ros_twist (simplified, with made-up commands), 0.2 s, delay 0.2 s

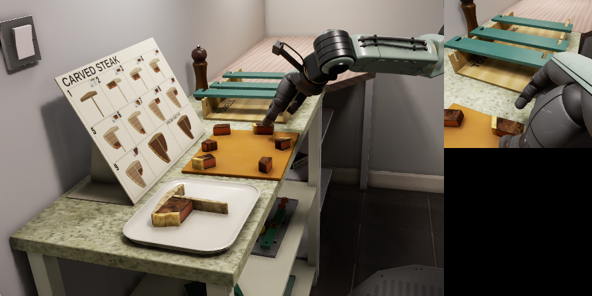R 447 80 56, 57 8 -82, 13 -99 0, 28, tips 19 24 149, 20 88 150, 8 53 89, -13 48 80. Camera 156 1116 437, 35 -85 -39, -93 -35 -7

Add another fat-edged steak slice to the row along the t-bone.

twist: {linear: {x: 0.028, y: 0.005, z: -0.045}, angular: {x: 0.00, y: 0.00, z: 0.00}}
gripper: {position: 0.017}
thumb: {thumb_x: 0.000, thumb_y: 0.034, thumb_z: 0.000}
index: {index_x: 0.003, index_y: -0.034, index_z: 0.000}
middle: {middle_x: 0.000, middle_y: 0.000, middle_z: 0.000}
ring: {ring_x: 0.000, ring_y: 0.000, ring_z: 0.000}
